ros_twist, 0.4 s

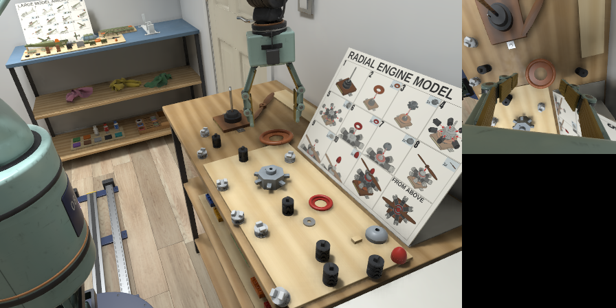R 709 82 882, 0 -6 -100, 94 -34 2, 116. Camera 292 -753 1353, 26 80 -53, 93 -36 -9

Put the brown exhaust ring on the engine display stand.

twist: {linear: {x: 0.001, y: 0.002, z: -0.014}, angular: {x: 0.00, y: 0.00, z: 0.00}}
gripper: {position: 0.116}
